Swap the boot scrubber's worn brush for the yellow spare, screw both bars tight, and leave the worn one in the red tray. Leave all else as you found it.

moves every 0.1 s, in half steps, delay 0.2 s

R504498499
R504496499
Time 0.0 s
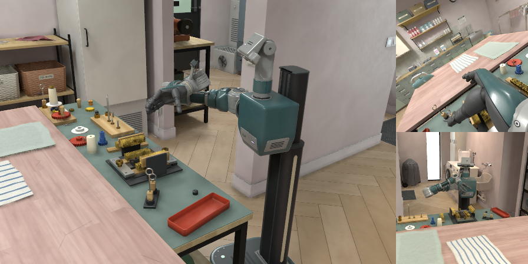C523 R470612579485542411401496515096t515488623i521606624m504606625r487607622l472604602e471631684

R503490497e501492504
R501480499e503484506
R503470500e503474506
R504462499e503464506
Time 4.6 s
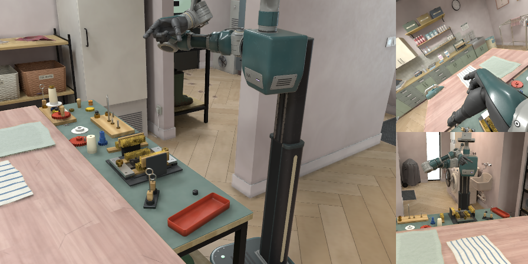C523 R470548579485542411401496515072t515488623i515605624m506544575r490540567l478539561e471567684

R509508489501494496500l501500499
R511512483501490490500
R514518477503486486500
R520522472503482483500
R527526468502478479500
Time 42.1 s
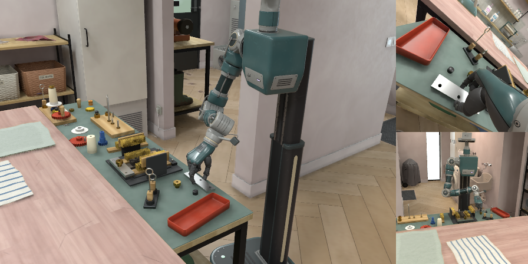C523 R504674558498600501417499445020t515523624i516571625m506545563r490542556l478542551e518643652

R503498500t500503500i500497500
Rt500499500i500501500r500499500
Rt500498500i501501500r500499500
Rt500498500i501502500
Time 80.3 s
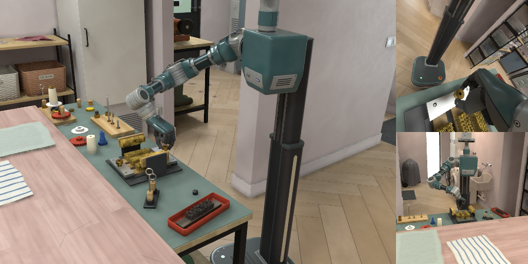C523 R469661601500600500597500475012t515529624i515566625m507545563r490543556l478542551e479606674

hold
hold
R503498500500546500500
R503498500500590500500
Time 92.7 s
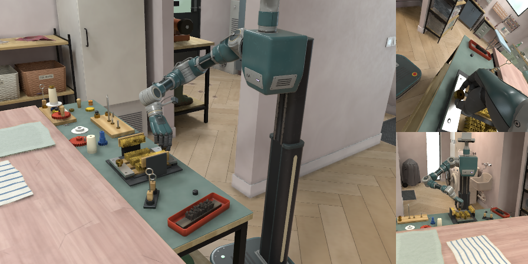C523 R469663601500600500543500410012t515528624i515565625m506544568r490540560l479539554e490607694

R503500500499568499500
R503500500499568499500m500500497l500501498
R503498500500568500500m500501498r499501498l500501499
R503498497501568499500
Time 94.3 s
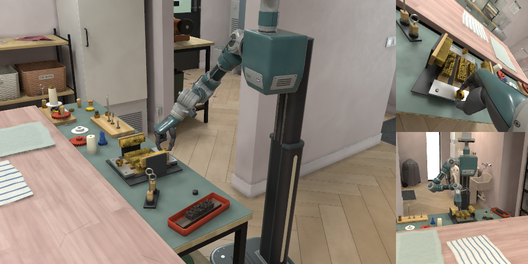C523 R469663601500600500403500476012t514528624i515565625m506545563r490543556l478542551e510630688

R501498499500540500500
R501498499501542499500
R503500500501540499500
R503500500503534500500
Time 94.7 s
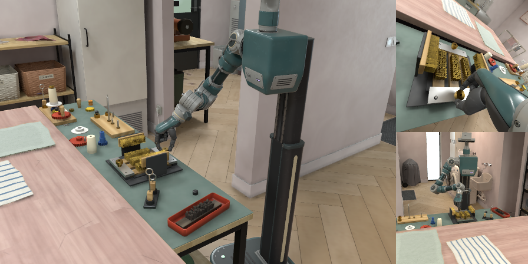C523 R469663601501600499400501501013t514527624i515565625m506545563r490543556l478542551e513635679

R503500500501524501500
R503498500500514500500
hold
hold
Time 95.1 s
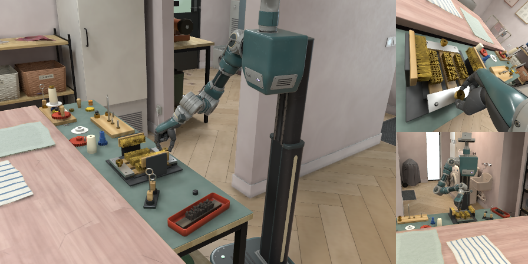C523 R469663601500600500402500519012t513528624i515564625m506545563r490543556l478542551e514638673

R504500499500496500500t504516495i503485495
R503500500500492500500t501506499i501495499
R503500500500490500500t500499500i500501500
R503500500501490501500i499501500
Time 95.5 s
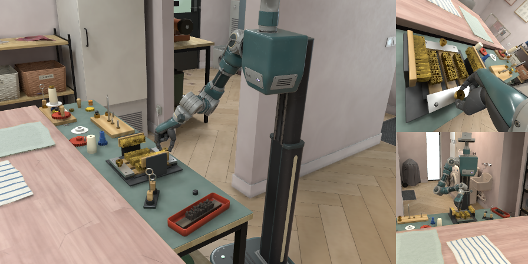C523 R470663601500600499401501517013t514528624i516565625m506545563r490543556l478542551e514638674

Rt500498500i500502500
R504500499500498500500t500498500i500502500
Rt500495500i500505500m500499502r500499502l500499501
Rt501497500i500504500m500499505
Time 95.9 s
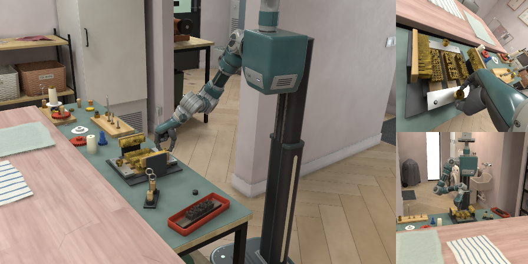C523 R470663601500600500401500512017t513525624i515568626m506545563r490543556l478542551e514637675

R501498499m500500506r500500505l500499504
Rt501500500m500500506r500499504l501498505
Rt501500500m500500506r500499507l501499506
R501500499500482500500m500500502
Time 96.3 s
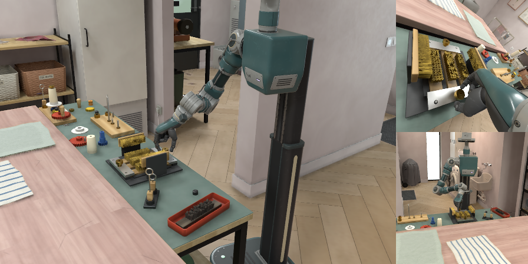C523 R470663601500600500401500512021t514522624i515572626m506545569r490542560l478540554e514637675

R501500499500444500500m500500502r500499504l501500503e480462565
R503498500500412503500m500500502r500500502
R501498501500398503500m500500502r500500501
R504498499499396501500l500500501
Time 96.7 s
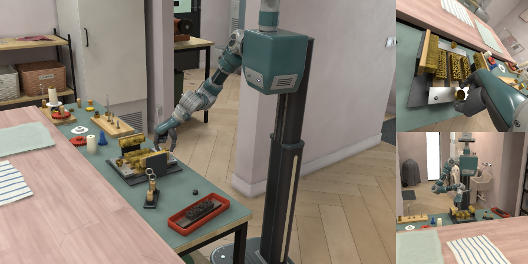C523 R469663601500600500405500469021t515522624i515572626m506544573r490540566l479539559e511631686

R503498497499396501500m500499501
R504498499499398501500
R503498500499400501500
R500498500499402501500e446426514
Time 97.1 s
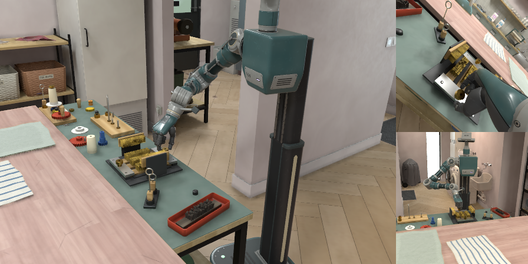C523 R470664601500600501442501418021t515522624i515572626m506543574r490540566l479539560e503615700

R499498499499406501500
R499498499499408501500
R503498497500404500500
R503496497500406500500
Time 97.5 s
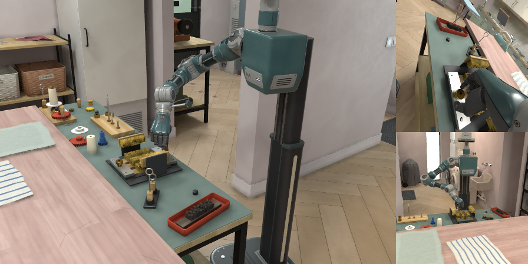C523 R469663601500600501515501401021t515522624i515572626m506543574r490540566l479539560e493604700

R503496497499438499500
R504498499499474499500
hold
hold
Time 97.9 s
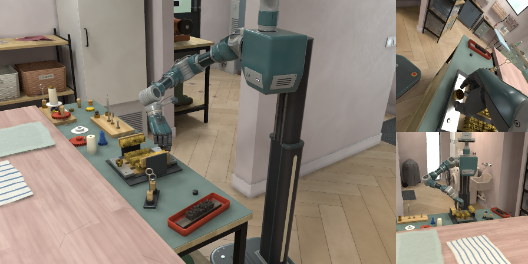C523 R469663601501600500550500413021t515522624i515572626m506543574r490540566l479539560e487604693

Rt500503500i500496500
Rt500505500i500494500
R503500500i500494500
R503500500500504503500t500504500i500494500
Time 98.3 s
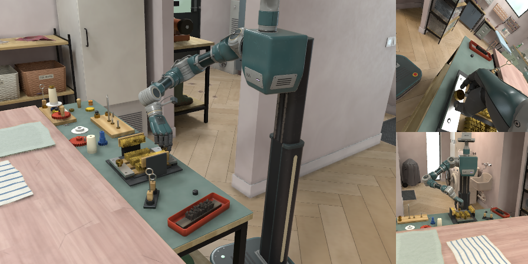C523 R469663601501600500549500413017t515524624i515569626m506543574r490540566l479539560e487604693

R503500500501516501500t500501500i500497499
R503500500500532500500t501508498i501490497m500500499r500500499l500500499
R503500500500540500500t502516495i503483494m500500497r500500497l501500497
R503498500500542500500t502520494i503479493
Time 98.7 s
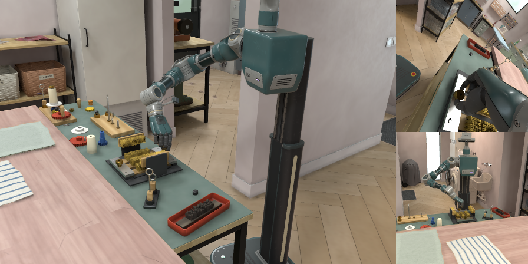C523 R470663601500600500536500407012t515527624i515566625m506543574r490540565l479539559e489604695

R501498499500540500500m500500497r500500497l501501497
R501498499500540500500t504519494i502479493m500500497r500500497l501500498
R501498499500540500500t506519494m500500497l500500498
R501498499500540500500m500500497r500500497l500500498
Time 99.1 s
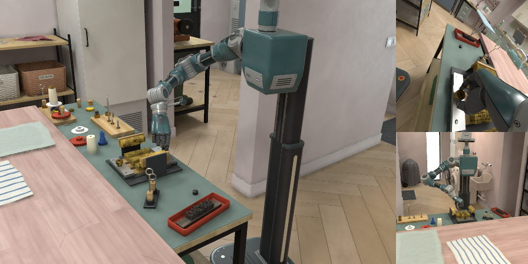C523 R470663601500600501511501401011t512528624i516565625m507543570r490540562l479540556e492603699

R501498499500526500500m500500497l500500498
R501498499500512500500
R503498500500504500500t507520494m500500497r500501497l500501498
hold
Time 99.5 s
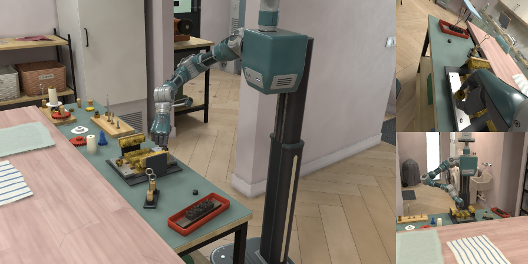C523 R470663601500600501492501400011t512528624i515564625m507543566r490540559l479540554e494604701

R503498500500504500500
Rt508520494m500501498r499501499l500501499
hold
hold
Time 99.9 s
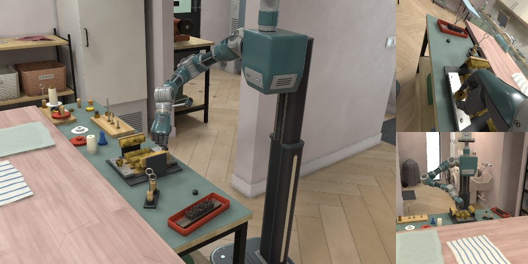C523 R470663601501600500491500400011t512528624i515564625m507544563r490541557l478541552e494604701

R500500500501498501500t504510497i501490497
R500500500501494501500t499500500i500499500m500499501r501500500
R500498500500492500500t500499500i500501500
R500498500500492500500t500498500i500501500
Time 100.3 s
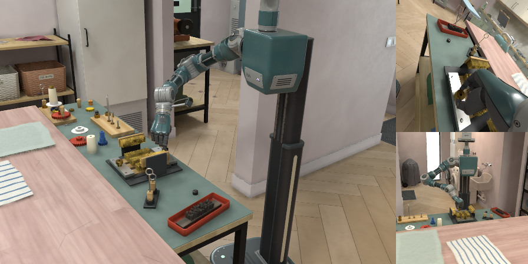C523 R469663601500600501494501400013t511527624i515566625m507544563r490542557l478542551e494604701

R501500499500494500500t500498500i500502500
Rt500497500i500502500
Rt500496500i500504500
Rt501497500i500503500m500500502r499499502l500499501
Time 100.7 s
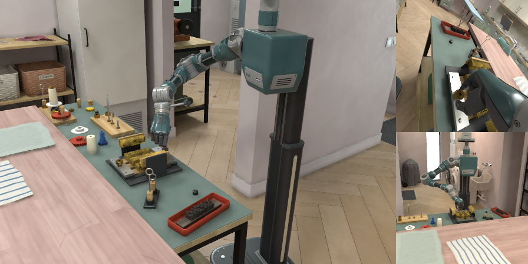C523 R469663601500600500497500400016t511525624i515568625m507543564r491542557l478542551e493604701

R503496500t502498500m500500506r499500504
R504480501499500501500t503498501i500502500m500500506r500499503l500498505
R503460500496498501500m500500506r500499506l500499504
R496444493499490501500t502499500m499500505
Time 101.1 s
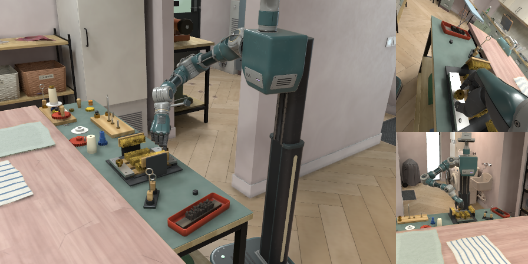C523 R469662601500600500497500400021t513522624i515571625m507543569r490541560l478540553e493603701

R480442483500482500500r500500504l501500502
R454458464501476501500r500500502
R431478450501474501500r500500502l501500502
R420492442501474501500l500500502
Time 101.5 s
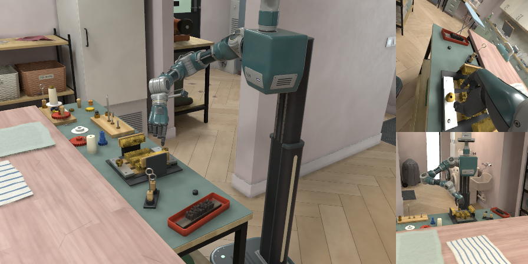C523 R464652598500600499508499400022t515521624i515573626m506543573r490540565l479539557e489601697

R418496440500474500500
R418500440500474500500
R417504442501474501500m500501501l500500501
R418512443503474503500
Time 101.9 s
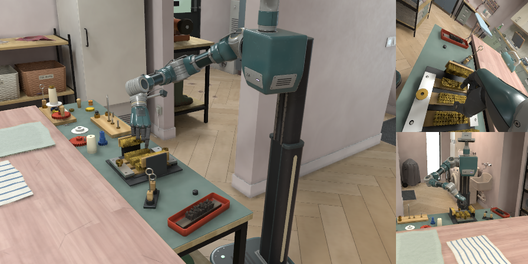C523 R447651586501600499527499404022t515521624i515573626m506543573r490540566l478539559e479603678

R421518446503474503500
R437524456500476503500
R458526469500480503500
R479520487500488503500
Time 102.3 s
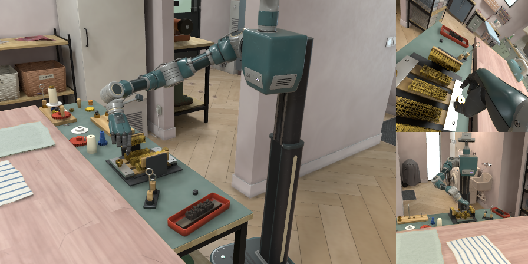C523 R430655574501600500546500411023t515521624i515573626m506544574r490540566l478539560e473600653

hold
R501500501501500501500
R503498500
hold
